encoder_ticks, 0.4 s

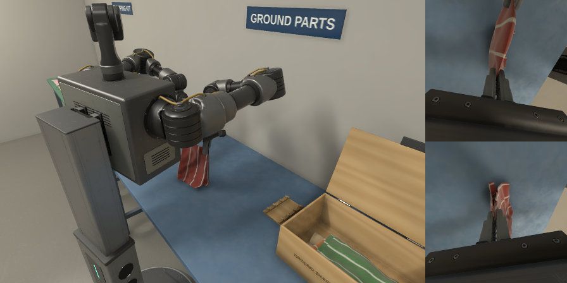R joints 96 13 -106 117 -66 4 103, 394 -59 181, -13 12 -98, -99 0 13, 4. L joints 95 20 -107 120 -58 1 -80, 392 64 182, -12 -26 -96, -99 0 13, 4. Torso joints 865. Base. Camera -370 -711 803, 68 54 -49, 62 -79 -1
3135,2199,837,3375,1299,2092,3217,4,3128,2275,825,3417,1386,2058,1134,4,865,0,0,2048

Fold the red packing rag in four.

3097,2192,810,3255,1312,2110,3107,7,3090,2265,804,3297,1399,2092,1032,0,865,0,0,2048
